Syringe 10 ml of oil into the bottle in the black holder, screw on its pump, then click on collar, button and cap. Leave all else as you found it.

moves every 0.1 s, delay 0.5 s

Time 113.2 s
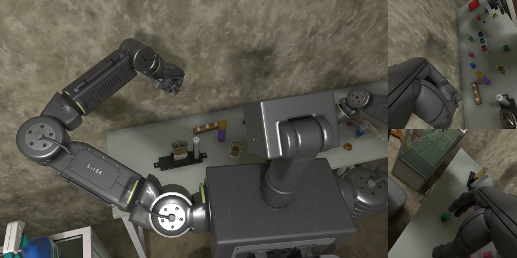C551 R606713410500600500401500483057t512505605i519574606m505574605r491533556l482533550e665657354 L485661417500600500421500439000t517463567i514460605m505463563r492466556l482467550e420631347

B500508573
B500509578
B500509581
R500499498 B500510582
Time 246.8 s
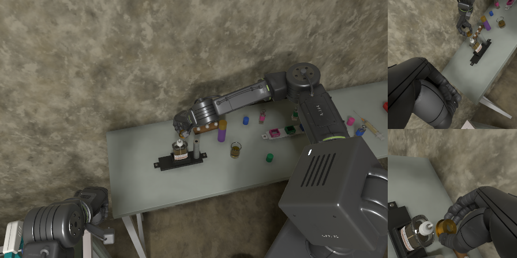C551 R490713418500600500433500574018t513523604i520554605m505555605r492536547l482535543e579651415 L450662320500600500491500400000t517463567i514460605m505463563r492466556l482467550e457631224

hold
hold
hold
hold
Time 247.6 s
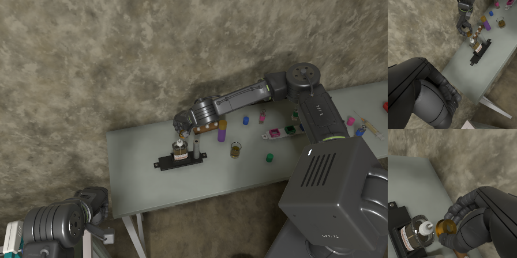C551 R490713418500600500433500574018t513523604i520554605m505555605r492536547l482535543e579651415 L450662320500600500491500400000t517463567i514460605m505463563r492466556l482467550e457631224

hold
hold
hold
hold
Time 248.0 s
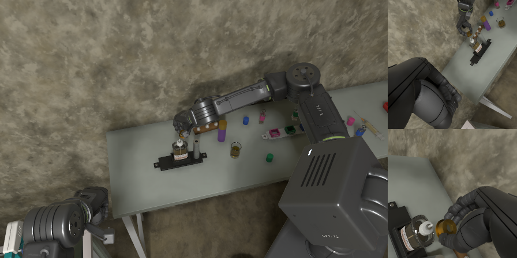C551 R490713418500600500433500574018t513523604i520554605m505555605r492536547l482535543e579651415 L450662320500600500491500400000t517463567i514460605m505463563r492466556l482467550e457631224

hold
hold
hold
hold
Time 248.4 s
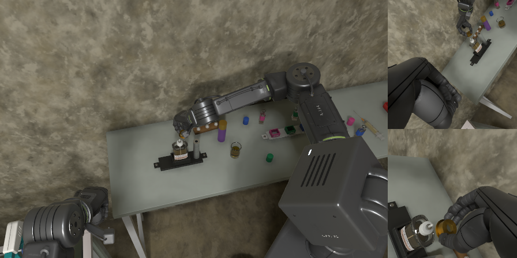C551 R490713418500600500433500574018t513523604i520554605m505555605r492536547l482535543e579651415 L450662320500600500491500400000t517463567i514460605m505463563r492466556l482467550e457631224

hold
hold
hold
hold
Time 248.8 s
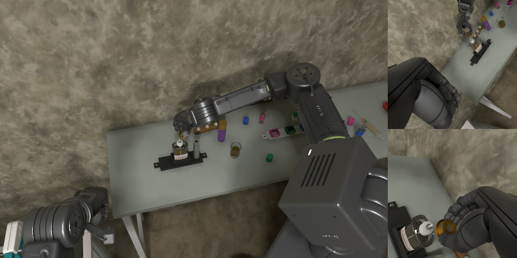C551 R490713418500600500433500574018t513523604i520554605m505555605r492536547l482535543e579651415 L450662320500600500491500400000t517463567i514460605m505463563r492466556l482467550e457631224

hold
hold
hold
hold
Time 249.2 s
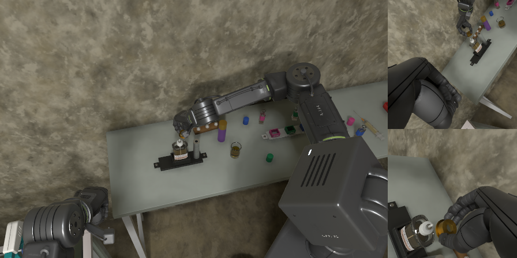C551 R490713418500600500433500574018t513523604i520554605m505555605r492536547l482535543e579651415 L450662320500600500491500400000t517463567i514460605m505463563r492466556l482467550e457631224

hold
hold
hold
hold
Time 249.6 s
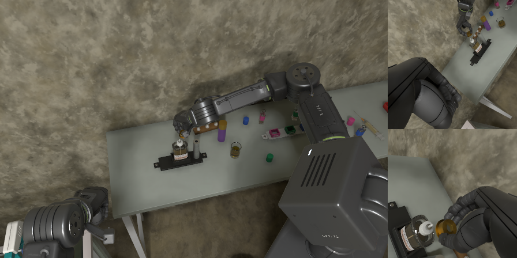C551 R490713418500600500433500574018t513523604i520554605m505555605r492536547l482535543e579651415 L450662320500600500491500400000t517463567i514460605m505463563r492466556l482467550e457631224

hold
hold
hold
hold
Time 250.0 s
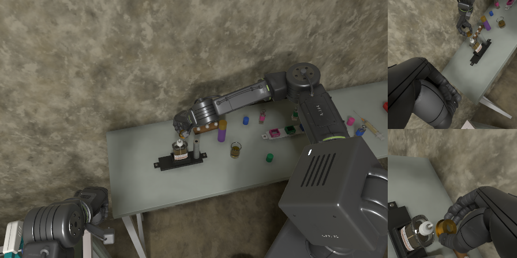C551 R490713418500600500433500574018t513523604i520554605m505555605r492536547l482535543e579651415 L450662320500600500491500400000t517463567i514460605m505463563r492466556l482467550e457631224

hold
hold
hold
hold
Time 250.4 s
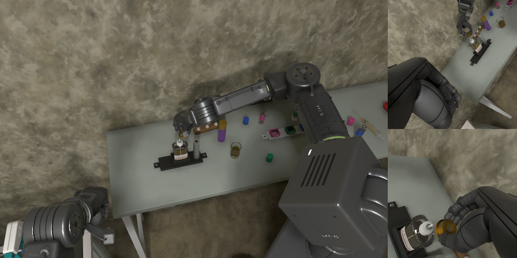C551 R490713418500600500433500574018t513523604i520554605m505555605r492536547l482535543e579651415 L450662320500600500491500400000t517463567i514460605m505463563r492466556l482467550e457631224

hold
hold
hold
hold
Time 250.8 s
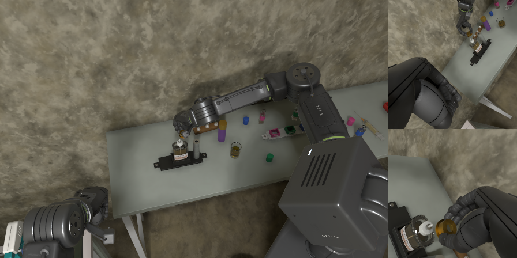C551 R490713418500600500433500574018t513523604i520554605m505555605r492536547l482535543e579651415 L450662320500600500491500400000t517463567i514460605m505463563r492466556l482467550e457631224

hold
R495504495
R491509492
R490516491
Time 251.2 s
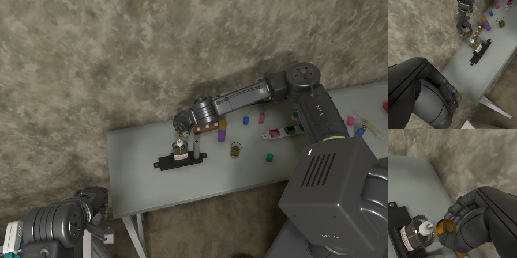C551 R490713418500600500433500574018t513523604i520554605m505555605r492536547l482535543e579651415 L450662320500600500491500400000t517463567i514460605m505463563r492466556l482467550e457631224

R493519494
R497520496
R500516498
R502510499t502518494m500492497
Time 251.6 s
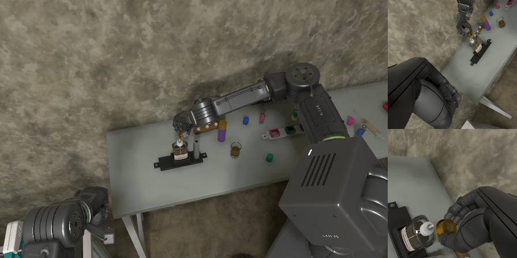C551 R489713418500600500433500574018t513523604i520554605m505555605r492536547l482535543e579651414 L450661320500600500491500400000t517463567i514460605m505463563r492466556l482467550e457631224

hold
R501501500
hold
hold
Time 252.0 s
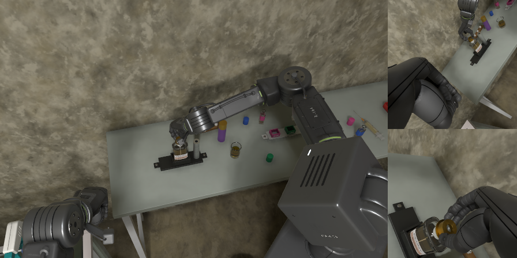C551 R486720416501600500433500574018t513523604i520554605m505555605r492536547l482535543e574654414 L449662320500600500491500400000t517463567i514460605m505463563r492466556l482467550e457631224

hold
hold
hold
hold
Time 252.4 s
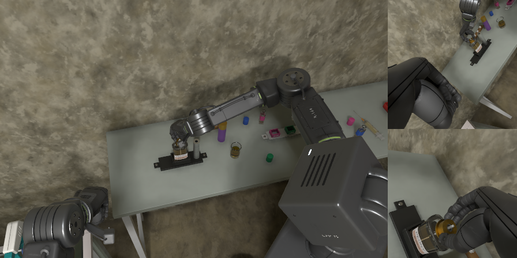C551 R486722416500600500433500574018t513523604i520554605m505555605r492536547l482535543e574656414 L450661320500600500491500400000t517463567i514460605m505463563r492466556l482467550e457631224

hold
hold
R501500499
R501501500
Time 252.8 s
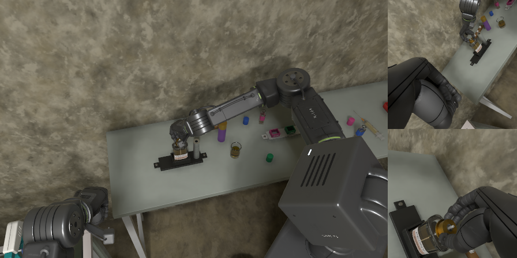C551 R486722416500600500433500574018t513523604i520554605m505555605r492536547l482535543e574656414 L450662320500600500491500400000t517463567i514460605m505463563r492466556l482467550e457631224

R501503500
R501504500
hold
R501502499
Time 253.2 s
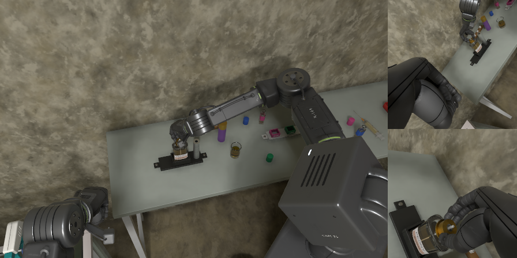C551 R486722416500600500433500574018t513523604i520554605m505555605r492536547l482535543e574656414 L450662320500600500491500400000t517463567i514460605m505463563r492466556l482467550e457631224

hold
hold
hold
hold
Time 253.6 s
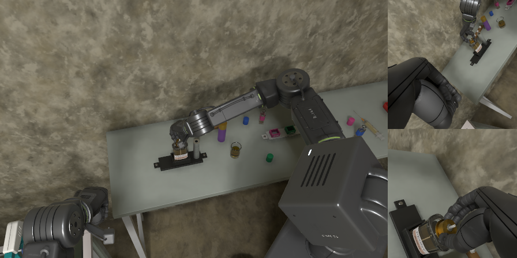C551 R486723416500600500433500574018t513523604i520554605m505555605r492536547l482535543e574656414 L450662320500600500491500400000t517463567i514460605m505463563r492466556l482467550e457631224

hold
hold
hold
Rt503523492i498489497m500489496
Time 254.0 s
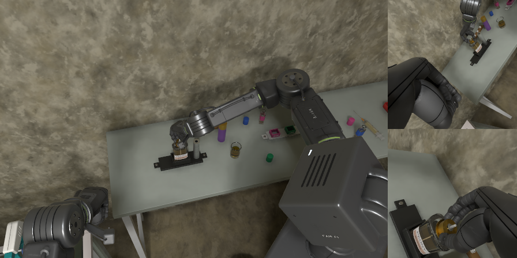C551 R486723416500600500433500574018t513523604i520554605m505555605r492536547l482535543e574657414 L450662319500600500491500400000t517463567i514460605m505463563r492466556l482467550e457631224

R501504500t503527489i498487495m500487495
R501507500i498486495
R501509499m499487495
R501511499
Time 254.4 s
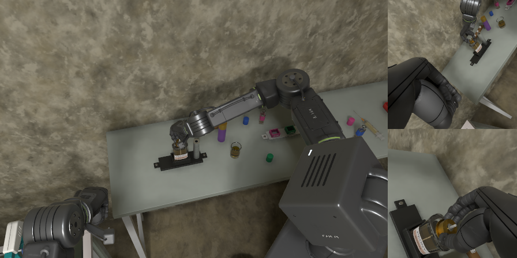C551 R486723416500600500433500574018t513523604i520554605m505555605r492536547l482535543e574657414 L450662319500600500491500400000t517463567i514460605m505463563r492466556l482467550e457631224

R501512500
R502513500
R502514500
hold
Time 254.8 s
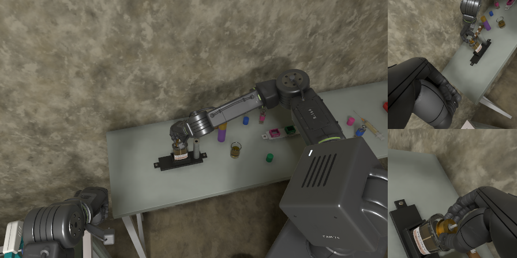C551 R486723416500600501433500574018t513524604i520553605m506555605r492536547l482535543e573657414 L450661319500600500491500400000t517463567i514460605m505463563r492466556l482467550e457631224

R502515500
hold
hold
R502515500
